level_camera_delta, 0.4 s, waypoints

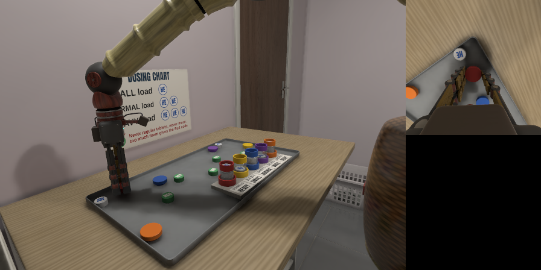R -240 273 555, 0 100 0, -32 0 95, 42. Camera 316, -1 26 97, 100 5 0

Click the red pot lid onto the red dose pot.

R645438509500500500490
